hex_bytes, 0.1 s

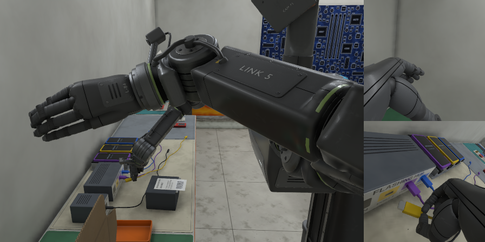R -206 639 1052, -13 99 -5, -31 0 95, 0, tips 13 32 91, 16 44 92, 5 38 53, -9 36 48, -19 35 43. L -165 140 414, -67 57 47, 67 19 72, 81, tips 13 10 103, 18 -89 104, 3 -89 105, -11 -90 102, -24 -88 86. Base. Camera 681, 0 34 94, 100 1 0

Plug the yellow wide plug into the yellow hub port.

800800800800800800FFF800800800800800800800800800800800800800800800800800800800800800000800800800800800800800800800800800800800800800800800800
